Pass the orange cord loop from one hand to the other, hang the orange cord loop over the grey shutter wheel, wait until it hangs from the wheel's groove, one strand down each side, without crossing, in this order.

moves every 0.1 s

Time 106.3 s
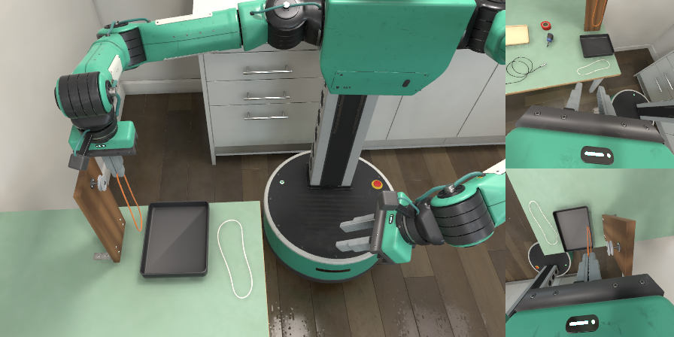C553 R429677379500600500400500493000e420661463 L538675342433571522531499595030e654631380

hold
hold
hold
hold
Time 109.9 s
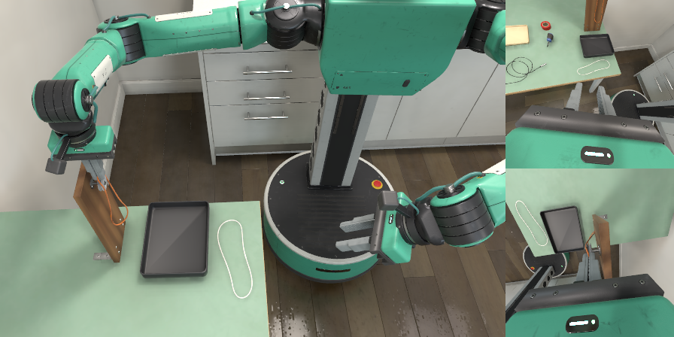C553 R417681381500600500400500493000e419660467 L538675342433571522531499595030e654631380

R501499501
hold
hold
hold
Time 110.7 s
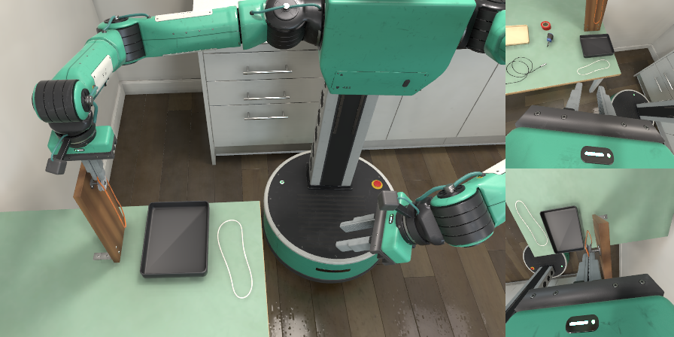C553 R417681380500600500400500493000e419660467 L538675342433571522531499595030e654631380

hold
hold
hold
hold
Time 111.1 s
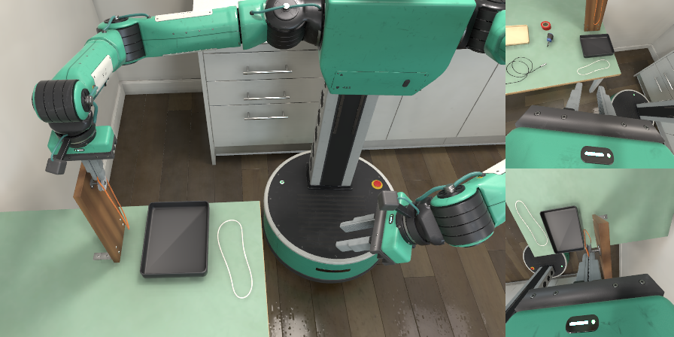C553 R417681380500600500400500493000e419660467 L538675342433571522531499595030e654631380

hold
hold
hold
hold
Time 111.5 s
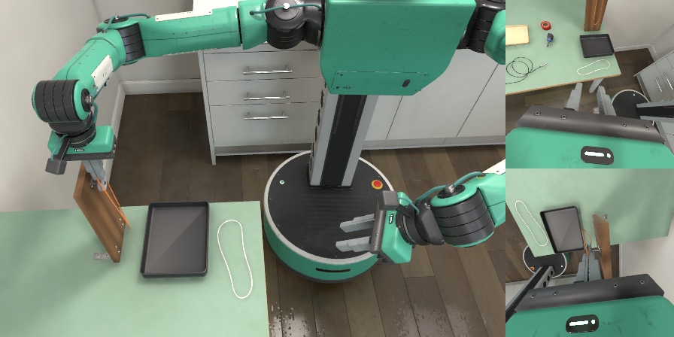C553 R417681380500600500400500493000e419660467 L538675342433571522531499595030e654631380

hold
hold
hold
hold
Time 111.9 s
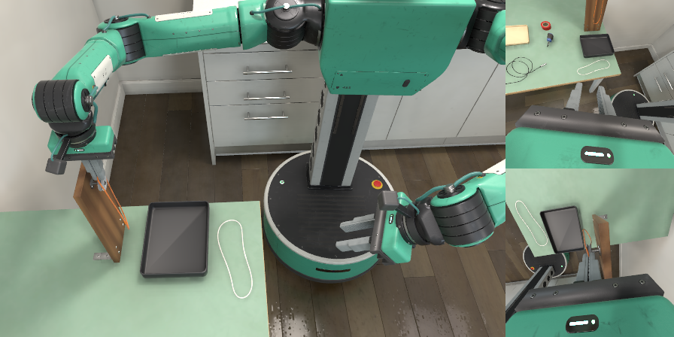C553 R417681380500600500400500493000e419660467 L538675342433571522531499595030e654631380

hold
hold
hold
hold
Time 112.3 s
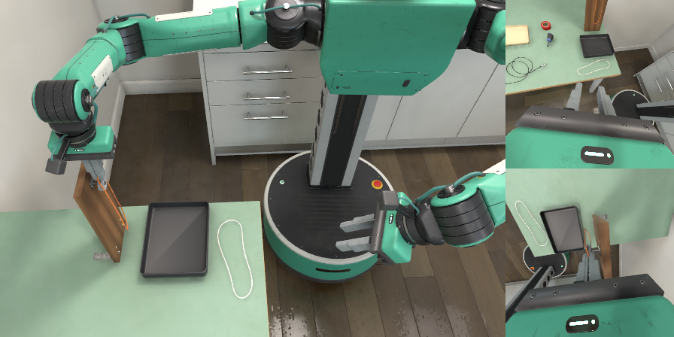C553 R417681380500600500400500493000e419660467 L538675342433571522531499595030e654631380

hold
hold
hold
hold
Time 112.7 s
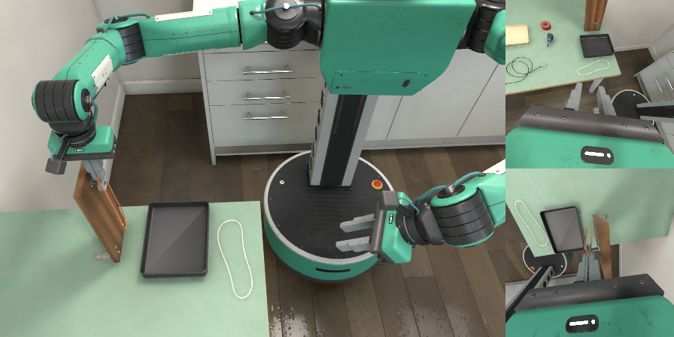C553 R417681380500600500400500493000e419660467 L538675342433571522531499595030e654631380

hold
hold
hold
hold
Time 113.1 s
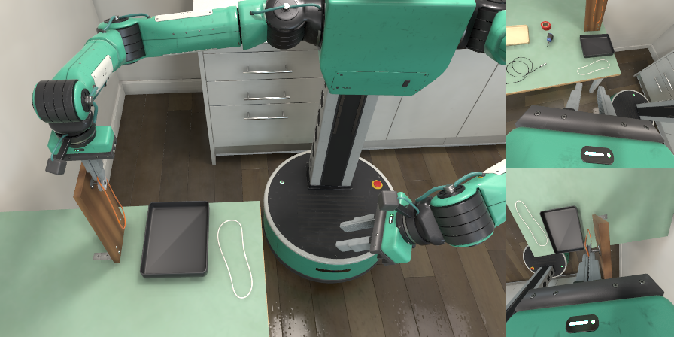C553 R417681380500600500400500493000e419660467 L538675342433571522531499595030e654631380

R501498498
R501498494
R502498492
R502498492
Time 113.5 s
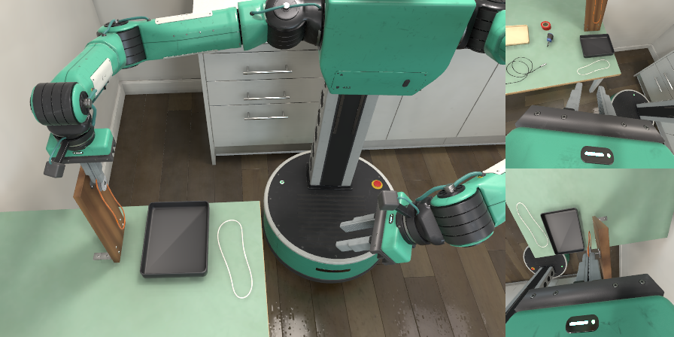C553 R417681378500600500400500493000e419661464 L538675342433571522531499595030e654631380

hold
hold
R501498504
R501499507
